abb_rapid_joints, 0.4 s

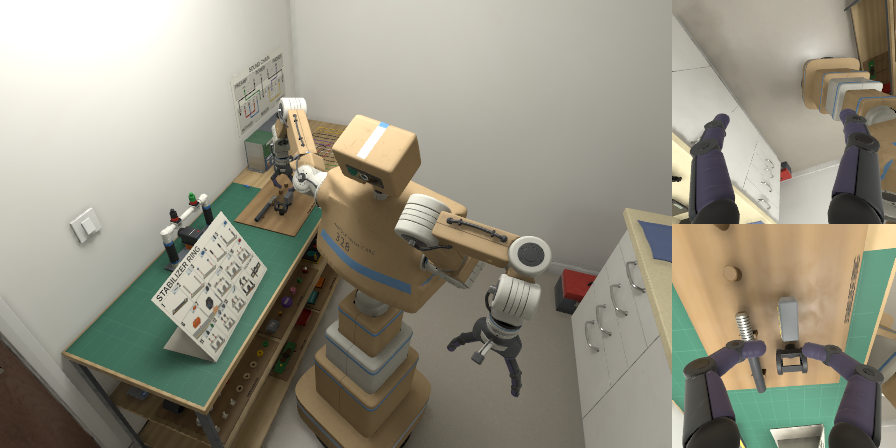R joints 41 134 -129 91 -9 32 -47, -161 -661 100, 1 1 -100, -28 96 0, 38, tips 0 -27 130, 0 27 130. L joints 143 -13 81 114 84 55 -108, 222 453 385, 0 0 -100, 0 -100 0, 126, tips 0 75 146, 0 -74 147. Torso joints 525. Base. Camera 766 531 1164, -56 -52 -65, -69 72 1
T_ROB_R: MoveAbsJ [40.5,133.8,-129.1,91.3,-9.3,31.5,-47.0], vmax, fine, tool0;
T_ROB_R: g_MoveTo 37.6;
T_ROB_R: Set_thumb [0.0,-27.1,130.0];
T_ROB_R: Set_index [0.0,27.1,130.4];
T_ROB_L: MoveAbsJ [143.1,-13.4,80.9,114.3,84.0,54.7,-108.3], vmax, fine, tool0;
T_ROB_L: g_MoveTo 126.1;
T_ROB_L: Set_thumb [0.0,74.5,146.0];
T_ROB_L: Set_index [0.0,-74.1,146.5];
Set_torso [525.2];
Set_base [0.0,0.0,0.0];

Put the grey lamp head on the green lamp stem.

T_ROB_R: MoveAbsJ [44.9,132.5,-134.0,89.3,-8.7,29.9,-55.5], vmax, fine, tool0;
T_ROB_R: Set_thumb [0.0,-27.2,130.0];
T_ROB_R: Set_index [0.0,27.2,130.3];
T_ROB_L: MoveAbsJ [143.0,-13.4,80.8,114.3,83.9,54.6,-108.4], vmax, fine, tool0;
